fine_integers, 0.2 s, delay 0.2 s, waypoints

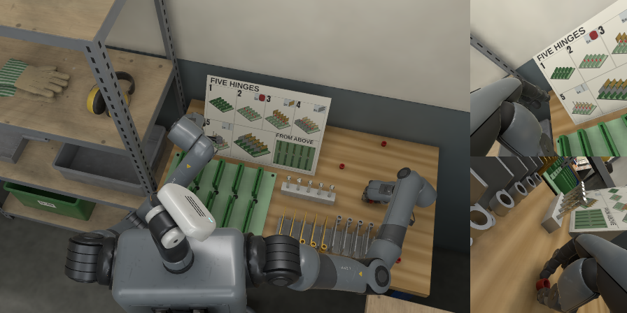R 417 -577 19, 24 -4 -97, 35 94 5, 2, tips 16 34 123, 25 62 125, 6 44 72, -13 40 63. L 507 -7 284, 0 0 -100, -100 0 0, 96, tips 17 13 122, 29 -106 123, 6 -107 125, -18 -107 121. Base. Camera -288 -153 1537, 50 2 -86, 0 -100 -3
41697,-57746,1916,5183,28487,53,240,1621,3376,12343,2481,6156,12486,560,4377,7158,-1317,4014,6305,50721,-712,28412,-22215,22212,12,9600,1686,1264,12196,2906,-10598,12349,560,-10689,12459,-1799,-10703,12099,0,0,0

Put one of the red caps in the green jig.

41689,-57712,2766,5183,28486,53,0,1760,4041,12188,2435,5555,12318,560,4381,6713,-1320,4066,5927,50705,-687,28428,-22213,22216,7,9600,1686,1263,12196,2906,-10598,12349,560,-10689,12459,-1799,-10703,12099,11,-1,3
